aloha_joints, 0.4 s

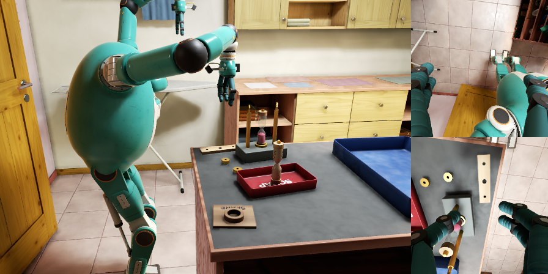R joints 95 76 -63 115 106 -97 -34, 404 -231 1071, 1 -1 -100, -12 99 -1, 56, tips 0 -37 145, 12 36 146, -12 36 146. L joints 17 138 25 96 -36 107 -62, 289 331 1297, 0 0 -100, 0 -100 0, 126, tips 0 75 145, 12 -74 147, -12 -74 147. Torso joints 476. Base. Camera 127 -1403 1355, 15 93 -34, 99 -16 -1
[0.293, 2.415, 0.432, 1.676, -0.624, 1.867, -1.076, 1.00, 0.000, 0.075, 0.145, 0.012, -0.074, 0.147, -0.012, -0.074, 0.147, 1.661, 1.321, -1.098, 2.004, 1.842, -1.700, -0.600, 0.44, 0.000, -0.037, 0.145, 0.012, 0.036, 0.146, -0.012, 0.036, 0.146, 0.476, 0.000, 0.000, 0.000]

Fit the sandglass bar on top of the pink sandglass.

[0.294, 2.415, 0.432, 1.677, -0.625, 1.867, -1.076, 1.00, 0.000, 0.075, 0.145, 0.012, -0.074, 0.147, -0.012, -0.074, 0.147, 1.490, 1.291, -1.161, 2.157, 1.670, -1.540, -0.487, 0.44, 0.000, -0.037, 0.145, 0.012, 0.035, 0.146, -0.012, 0.037, 0.146, 0.476, 0.000, 0.000, 0.000]
